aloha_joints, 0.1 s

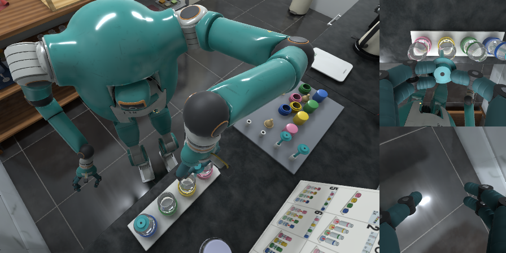R joints -18 24 -21 92 149 45 -36, 149 -386 465, 35 -37 -86, -15 -93 34, 61, tips 0 -39 145, 12 39 146, -12 39 146. L joints 113 50 -66 100 -76 100 5, 453 65 1047, 0 0 -100, 31 -95 0, 18, tips 0 18 129, 12 -17 131, -12 -16 131. Torso joints 439. Base. Camera 598 -35 1536, -46 23 -86, 41 91 3
[1.971, 0.875, -1.148, 1.749, -1.325, 1.738, 0.085, 0.14, 0.000, 0.018, 0.129, 0.012, -0.017, 0.131, -0.012, -0.016, 0.131, -0.316, 0.423, -0.366, 1.609, 2.596, 0.781, -0.636, 0.48, 0.000, -0.039, 0.145, 0.012, 0.039, 0.146, -0.012, 0.039, 0.146, 0.439, 0.000, 0.000, 0.000]

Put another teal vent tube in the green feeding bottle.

[2.018, 0.700, -1.171, 1.585, -1.358, 1.731, 0.098, 0.03, 0.000, 0.014, 0.127, 0.012, -0.013, 0.129, -0.012, -0.013, 0.129, -0.317, 0.423, -0.366, 1.609, 2.595, 0.780, -0.635, 0.48, 0.000, -0.039, 0.145, 0.012, 0.039, 0.146, -0.012, 0.039, 0.146, 0.439, 0.000, 0.000, 0.000]
